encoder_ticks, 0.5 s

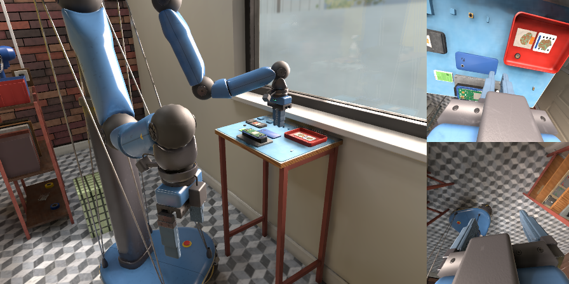R joints 32 16 98 0 -114 -32, 453 -449 111, 0 0 -100, 0 -100 0, 94. L joints 16 13 95 0 -107 38, 494 339 69, 0 1 -100, 81 -59 0, 17. Torso joints 737. Base. Camera 694 -839 495, -37 84 -39, 93 38 -6
2413,2229,3164,2048,750,1683,94,2235,2193,3125,2045,829,2476,17,737,0,0,2048

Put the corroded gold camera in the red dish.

2413,2229,3165,2048,751,1683,94,2256,2005,3343,2048,794,2450,17,737,0,0,2048
